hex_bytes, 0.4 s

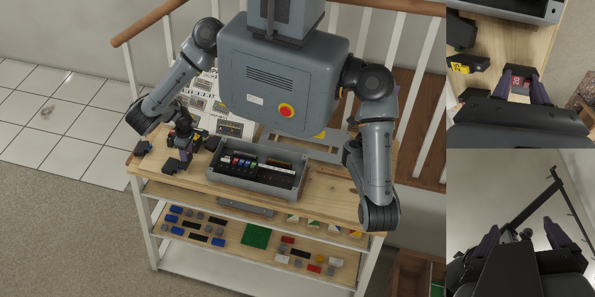R 473 989 1218, 18 -92 34, -18 31 93, 94. L -195 1528 1439, 0 100 0, -34 0 -94, 39. Base. Camera 1625, -2 72 69, 100 3 0

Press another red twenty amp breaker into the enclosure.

8008008008008008000008BF7ED40D828826BC0FC9800800800
